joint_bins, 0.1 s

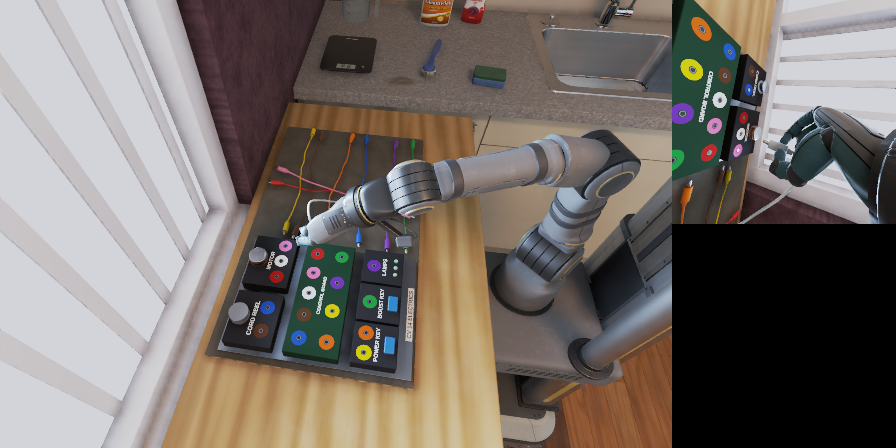R joints -45 1 -23 89 -27 43 -18, 535 117 1069, 40 -50 -77, 78 62 0, 2, tips 14 28 90, 15 47 92, 5 38 52. Torso joints 407. Base. Camera 436 521 1623, 9 -61 -79, -99 -14 -1

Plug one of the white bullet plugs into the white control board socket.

123 134 130 137 96 125 158 0 128 128 128 128 128 128 128 128 128 128 128 128 128
